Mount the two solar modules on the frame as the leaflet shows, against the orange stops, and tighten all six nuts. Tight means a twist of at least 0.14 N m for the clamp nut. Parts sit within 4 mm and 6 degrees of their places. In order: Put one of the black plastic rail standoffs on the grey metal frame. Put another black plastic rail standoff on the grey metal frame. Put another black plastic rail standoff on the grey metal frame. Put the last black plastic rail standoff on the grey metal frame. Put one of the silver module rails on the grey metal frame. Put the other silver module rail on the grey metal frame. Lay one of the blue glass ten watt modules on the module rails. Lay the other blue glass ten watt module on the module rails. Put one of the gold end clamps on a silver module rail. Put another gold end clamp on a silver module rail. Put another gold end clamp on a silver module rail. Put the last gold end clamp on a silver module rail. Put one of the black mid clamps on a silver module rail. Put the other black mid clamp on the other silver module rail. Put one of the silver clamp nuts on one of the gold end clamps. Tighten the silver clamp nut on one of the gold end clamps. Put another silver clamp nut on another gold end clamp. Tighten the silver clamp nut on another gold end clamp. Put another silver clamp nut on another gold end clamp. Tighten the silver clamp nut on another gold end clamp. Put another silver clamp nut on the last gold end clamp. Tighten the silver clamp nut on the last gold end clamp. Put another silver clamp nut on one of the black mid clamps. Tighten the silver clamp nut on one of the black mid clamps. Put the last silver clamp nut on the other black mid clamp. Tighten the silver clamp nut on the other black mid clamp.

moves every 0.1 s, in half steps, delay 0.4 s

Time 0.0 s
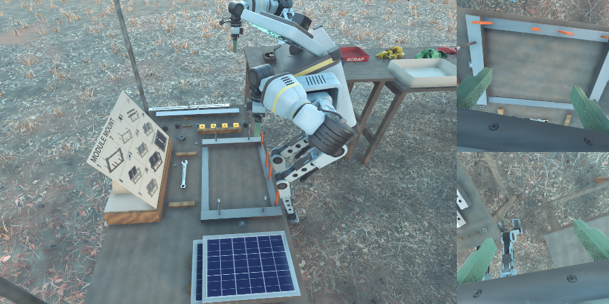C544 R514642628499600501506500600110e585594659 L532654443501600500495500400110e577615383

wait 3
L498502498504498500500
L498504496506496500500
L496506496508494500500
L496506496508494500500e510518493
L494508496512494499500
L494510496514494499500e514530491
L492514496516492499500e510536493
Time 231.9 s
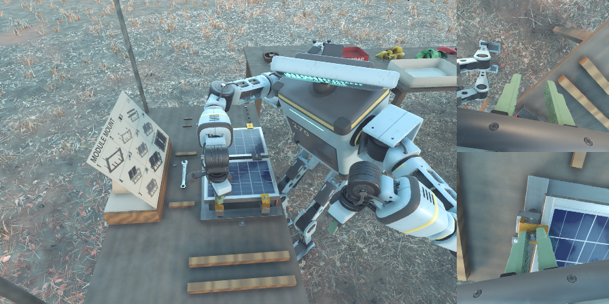C544 R494683375500600499467501594012e495624453 L583670340500600500417500444034e651643316

R498500500500614500500
R498500500500604500500e504488500
R498500500500568500500
hold
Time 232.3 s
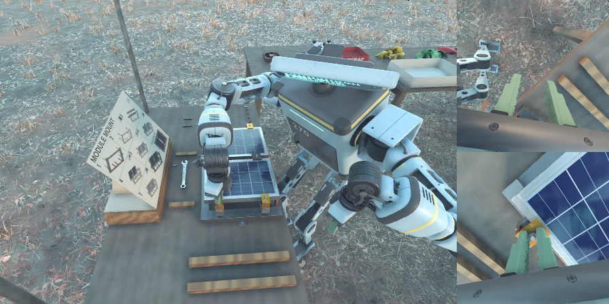C544 R494683375500600499547501588012e496622452 L583670340500600500417500444034e651643316

hold
hold
R498500500500454500510
R498500500500408502509e494508502
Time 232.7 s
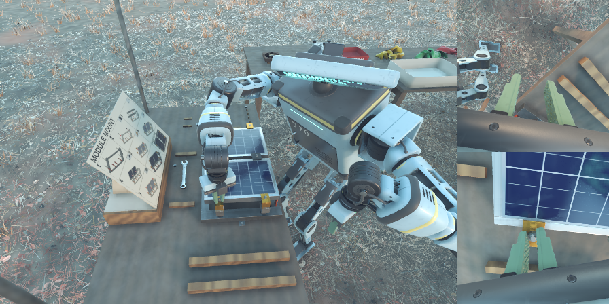C544 R494683375500600499593500537012e497620452 L583670340500600500417500444034e652643316

R500500500498388500500
R500498500500386500500e496504502
R500500500500388500500
R502500500500386500500
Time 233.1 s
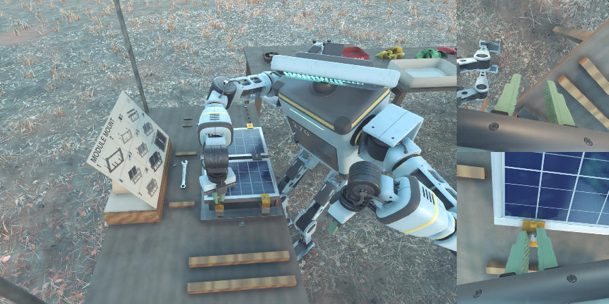C544 R494683375500600499589500546019e497621452 L583670340500600500417500444034e652643316

R500500500500386500500e498506502
R500502500500386500500
R500500500500388500500
R500500500500388500500
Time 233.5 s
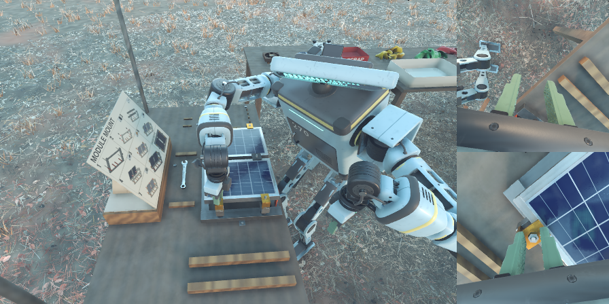C544 R493683375500600499526501597021e496622452 L583670340500600500417500444034e651643316

R500500500500388502500e500502500
R500500500500388502500
R502498500500386500500
R502502500500386500500e498508500
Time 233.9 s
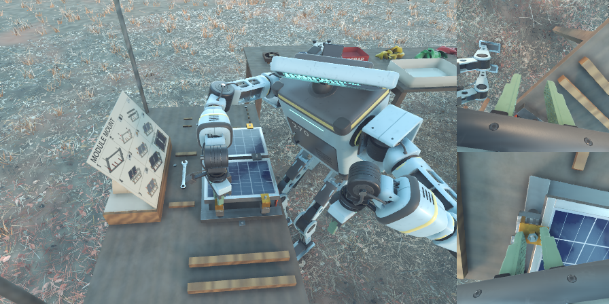C544 R493683375500600499445501584021e495625453 L583670340500600500417500444034e651643316

R500500500500386500500
R500500500500386500500
R500500500500388500500e500502500
R500500500500386502500
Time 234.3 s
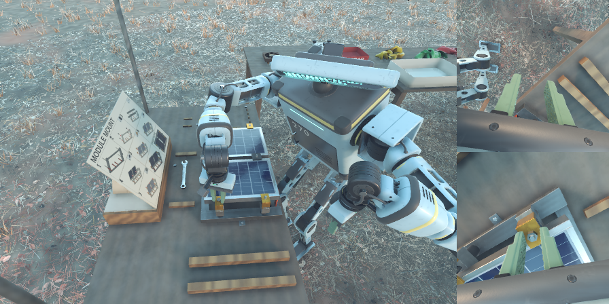C544 R494683375500600499401500516021e495626453 L583670340500600500417500444034e651643316

R500498500500388502500
R500500500500388500500e498508502
R500500500500386500500
R500500500500386500500e500500500
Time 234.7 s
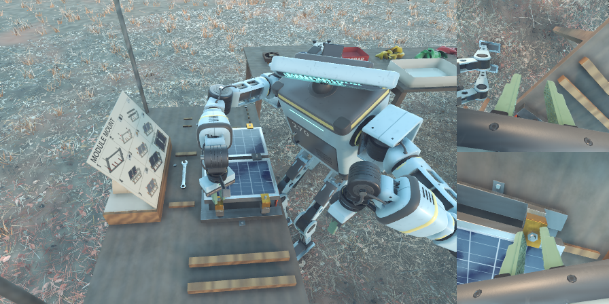C544 R494683375500600499422500438021e495628453 L583670340500600500417500444034e651643316

R500498500500388500500
R500500500500388500500
R500502500500388500500e500504500
R500500500500402500479
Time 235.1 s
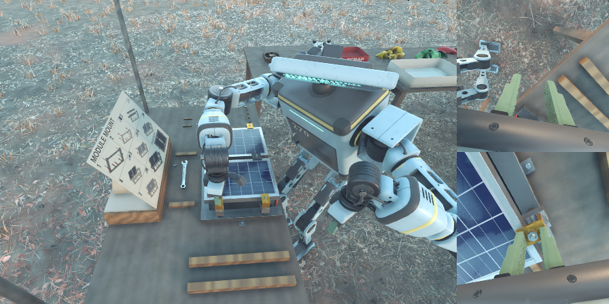C544 R493683376500600499494499400021e494629453 L583670340500600500417500444034e651644316

R500498500500478500500
R500502500500564500500
R500502500500606500500e500494502
R500502500500612500500
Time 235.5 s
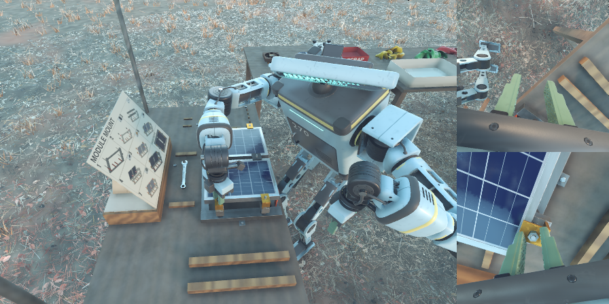C544 R493683376500600499569500428021e495630453 L583670340500600500417500444034e651643316

R500502500500612500500
R500502500500612500500e500496502
R500502500500614500500
R500502500500614500500e502492498
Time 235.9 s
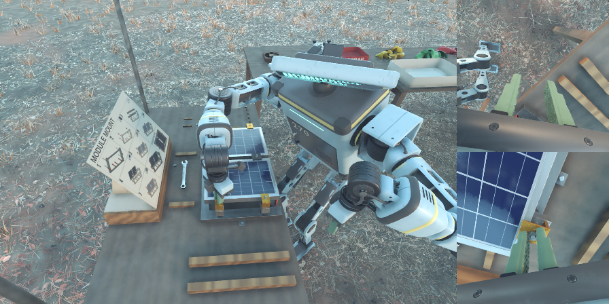C544 R494683375500600499551499414012e495629453 L583670340500600500417500444034e651643316

R500502500500612498500
R500502500500614498500
R500502500500614500500e500494502
R500502500500614500500
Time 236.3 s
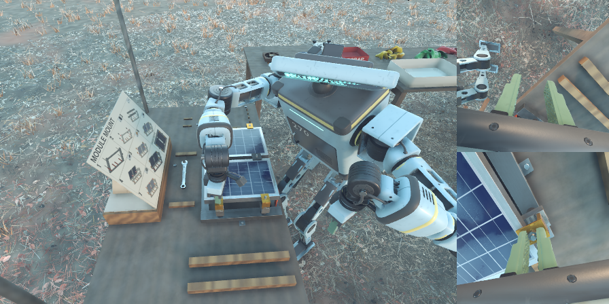C544 R494683375499600499470499405012e495628453 L583670340500600500417500444034e651643316

R498502500500612500500e502488498
R498502500500612500500
R498502500500612500500
R498502500500614500500
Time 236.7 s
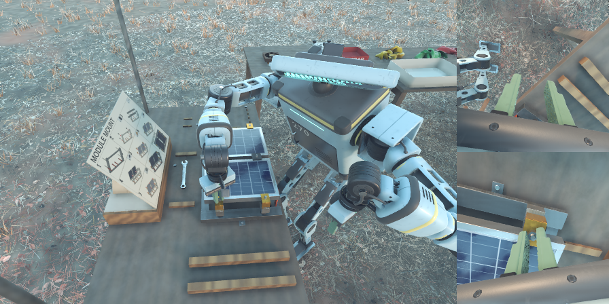C544 R494683375500600499409499458012e495627453 L583670340500600500417500444034e651643316

R498502500500614500500e502490500
R498502500500614500500
R498502500500612500500
R498502500500612500500e502492498
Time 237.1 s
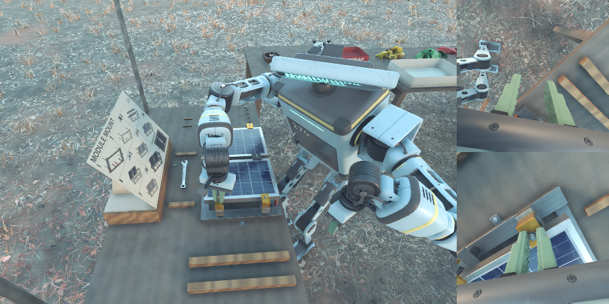C544 R494683375500600499408500539012e495626453 L583670340500600500417500444034e651643316

R498502500500612500500
R498502500500614500500e502490500
R498502500500614500500
R498502500500610500500e500490500
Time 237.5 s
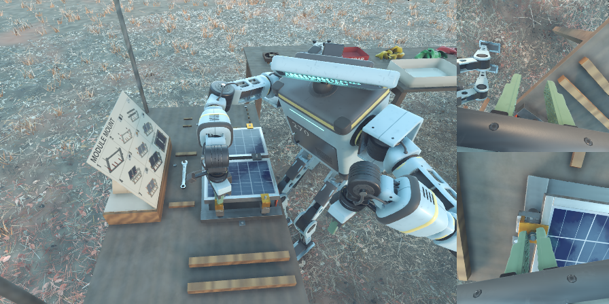C544 R494683375500600499468501595012e495624453 L583670340500600500417500444034e651643316

R498502500500584500500
R500500500500492500500
hold
hold
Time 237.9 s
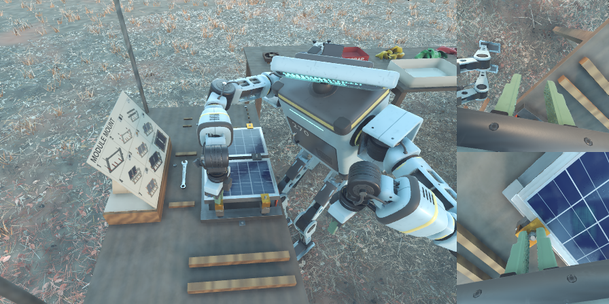C544 R494683375500600499548501588012e496622452 L583670340500600500417500444034e651643316

hold
hold
R500500500500512500500
R500500500500522500500
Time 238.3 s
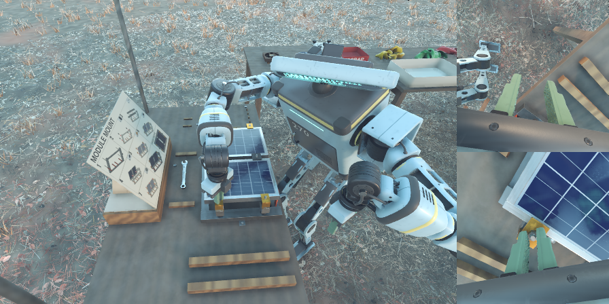C544 R494683375500600499562501579012e496622453 L583670340500600500417500444034e651643316

R500500500500520500500
hold
hold
R500500500500502500510
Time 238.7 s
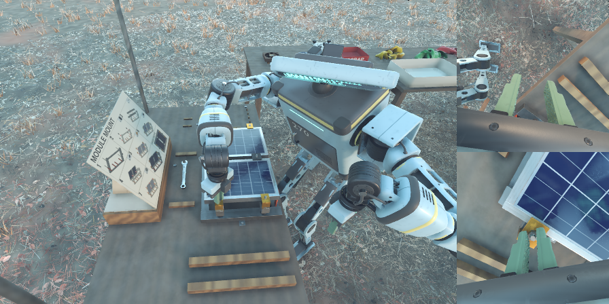C544 R494683375500600499566501576012e496622453 L583670340500600500417500444034e651643316

R500500500500502500509
hold
hold
R498496500
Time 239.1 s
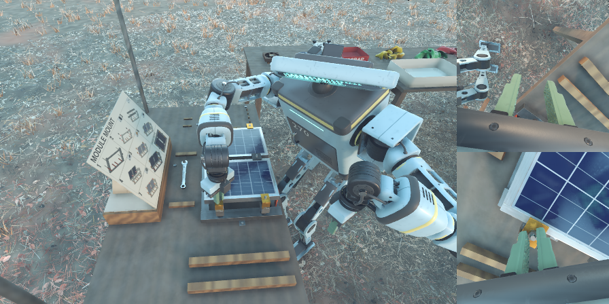C544 R494683375500600499570501572013e496622453 L583670340500600500417500444034e651643316

R490480503
R476464507500500500503
R443472519e491488517
R414490533e483498523
R403500546e476506531
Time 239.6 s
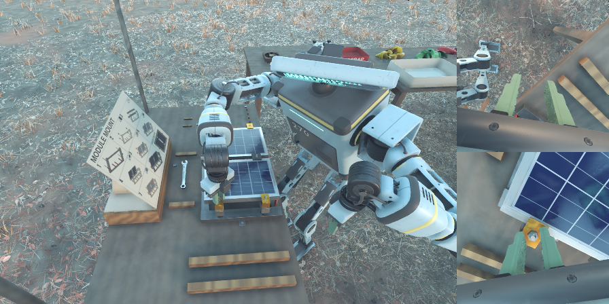C544 R494683375500600499570501571021e496622453 L583670340500600500417500444034e651643316

R407502558e473502544
R422498573
R435500588
R452500599
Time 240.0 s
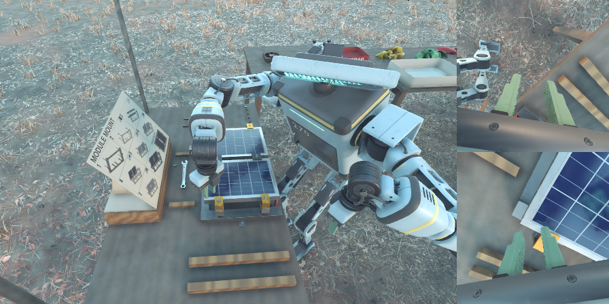C544 R482678379500600499570501571024e494620456 L583670340500600500417500444034e651643316

R464500604
R476500608e474490602
R486500607e484486605
R492498609
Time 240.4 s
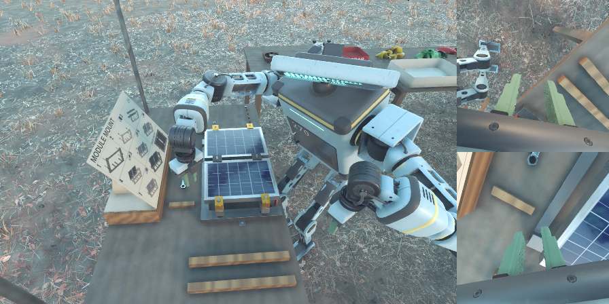C544 R465678394500600499570501571024e487620469 L583670340500600500417500444034e651643316

R494498611502500498500
R494500611
R494500611500502498500
R496498608498506496500e518506607
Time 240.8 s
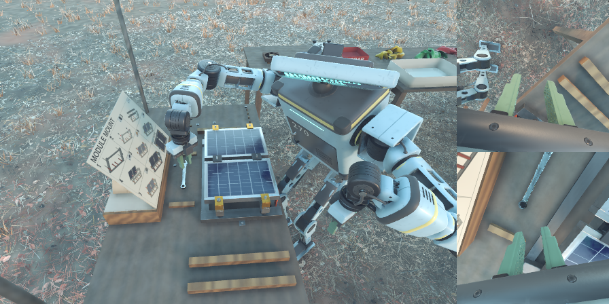C544 R459678417499600498570502571024e481618492 L583670340500600500417500444034e651643316

R494498607498510496500e524510603
R494500597498512496500e525516589
R491500585496514496500e527514577
R490500565494520494500
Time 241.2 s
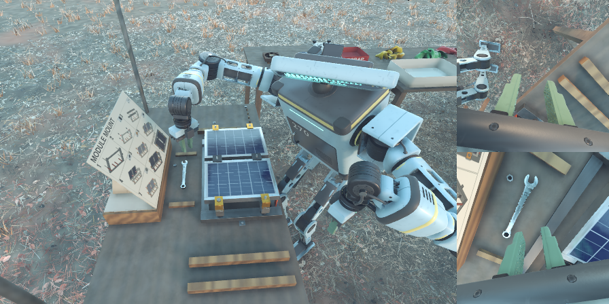C544 R458678441500600498571501571024e481620515 L583670340500600500417500444034e651643316

R491500547490528493500
R488500543487532491500
R486500543487532491500
R484502541488534493500
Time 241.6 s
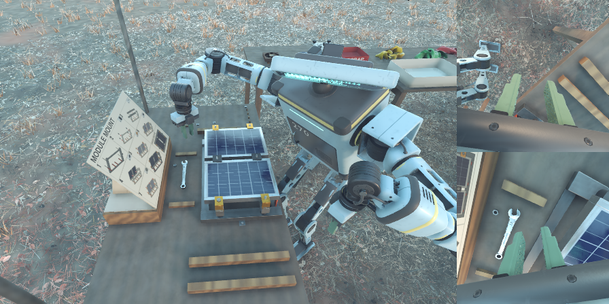C544 R457678462502600495576501564024e487622535 L583670340500600500417500444034e651643316

R484504535486534493500
R480504531486534495500
R476506529486534497500
R468508530484532497500
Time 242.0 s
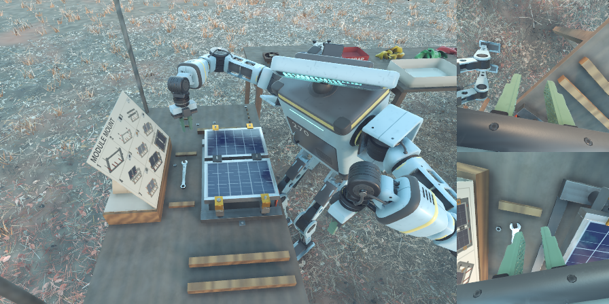C544 R454678472506599485589501546024e492626545 L583670340500600500417500444034e651643316

R462510532484532497500
R458510531484534499500
R457512527484534499500
R459516522484532501500
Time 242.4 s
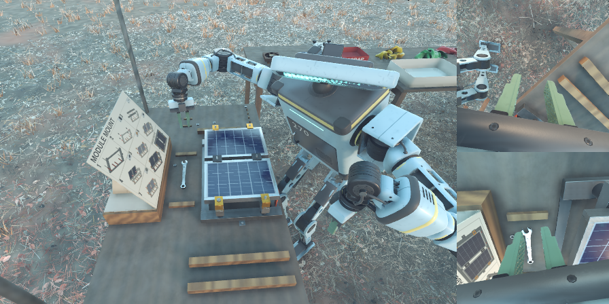C544 R450678479505596473598501522024e497629553 L583670340500600500417500444034e651643316

R459520516486532503500
R455524513486532503500
R446528509486532505500
R428536506486532507500
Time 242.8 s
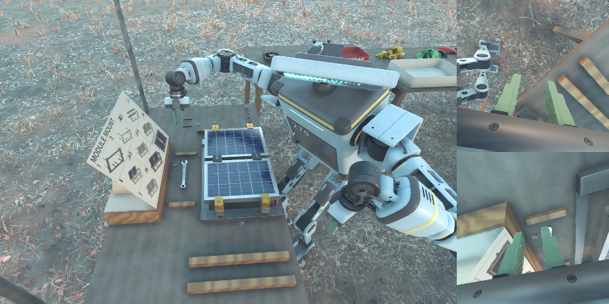C544 R442681486499592461600500497024e500632558 L583670340500600500417500444034e651643316

R414542505486532507500
R412542503486534507500e474500471
R416538503486534509500e476504469
R420534503484534509500e476508469
